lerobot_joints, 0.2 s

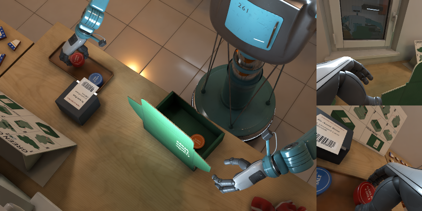R joints 64 65 -78 78 47 -48 61, 547 -509 47, 0 0 -100, 87 -50 1, 50, tips 15 13 125, 21 78 126, 4 78 126. L joints 60 34 -30 73 73 -63 31, 644 209 242, 2 -71 -71, -100 -3 0, 44, tips 15 -18 124, 21 -77 126, 4 -76 125. Torso joints 365. Base. Camera 992 265 1382, -32 -27 -91, -60 80 -2
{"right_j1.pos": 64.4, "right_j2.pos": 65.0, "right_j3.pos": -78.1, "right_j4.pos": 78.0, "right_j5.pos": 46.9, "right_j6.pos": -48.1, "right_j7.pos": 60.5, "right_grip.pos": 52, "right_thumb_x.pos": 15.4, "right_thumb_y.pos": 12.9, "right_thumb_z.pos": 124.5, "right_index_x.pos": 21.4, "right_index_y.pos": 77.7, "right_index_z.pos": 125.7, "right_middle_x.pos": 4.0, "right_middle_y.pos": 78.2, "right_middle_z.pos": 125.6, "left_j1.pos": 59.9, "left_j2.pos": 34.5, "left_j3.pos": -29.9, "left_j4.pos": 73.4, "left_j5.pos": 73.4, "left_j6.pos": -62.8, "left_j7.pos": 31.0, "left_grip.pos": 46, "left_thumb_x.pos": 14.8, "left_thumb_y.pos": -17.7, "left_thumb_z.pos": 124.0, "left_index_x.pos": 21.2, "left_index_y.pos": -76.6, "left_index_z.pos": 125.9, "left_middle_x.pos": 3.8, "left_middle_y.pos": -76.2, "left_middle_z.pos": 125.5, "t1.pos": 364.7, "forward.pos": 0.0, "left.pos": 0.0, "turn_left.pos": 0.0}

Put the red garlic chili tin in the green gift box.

{"right_j1.pos": 65.6, "right_j2.pos": 66.0, "right_j3.pos": -77.3, "right_j4.pos": 79.6, "right_j5.pos": 48.0, "right_j6.pos": -50.1, "right_j7.pos": 59.5, "right_grip.pos": 36, "right_thumb_x.pos": 16.3, "right_thumb_y.pos": 29.9, "right_thumb_z.pos": 122.5, "right_index_x.pos": 20.3, "right_index_y.pos": 66.5, "right_index_z.pos": 124.5, "right_middle_x.pos": 4.2, "right_middle_y.pos": 71.9, "right_middle_z.pos": 124.4, "left_j1.pos": 59.9, "left_j2.pos": 34.5, "left_j3.pos": -29.9, "left_j4.pos": 73.4, "left_j5.pos": 73.4, "left_j6.pos": -62.8, "left_j7.pos": 31.0, "left_grip.pos": 46, "left_thumb_x.pos": 14.8, "left_thumb_y.pos": -17.7, "left_thumb_z.pos": 124.0, "left_index_x.pos": 21.2, "left_index_y.pos": -76.4, "left_index_z.pos": 125.9, "left_middle_x.pos": 3.8, "left_middle_y.pos": -76.3, "left_middle_z.pos": 125.4, "t1.pos": 364.7, "forward.pos": -0.1, "left.pos": 0.0, "turn_left.pos": 0.0}
